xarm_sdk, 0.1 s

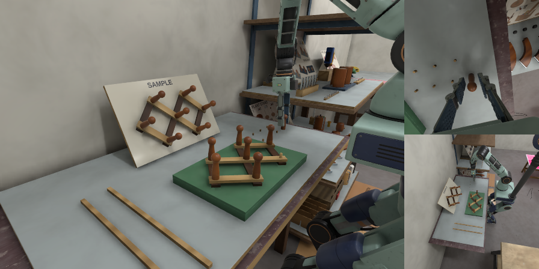R 406 -236 775, -11 -1 -99, 1 -100 1, 38. Base. Camera 25 705 1073, 63 -69 -36, -74 -67 0
arm.set_servo_cartesian([406.2, -236.5, 774.7, 179.6, 6.5, 0.6])
arm.set_gripper_position(235)
base.move(0.0, 0.0, 0.0)

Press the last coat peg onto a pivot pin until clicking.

arm.set_servo_cartesian([405.7, -236.5, 768.1, 179.5, 6.2, 0.7])
base.move(0.1, 0.0, 0.0)
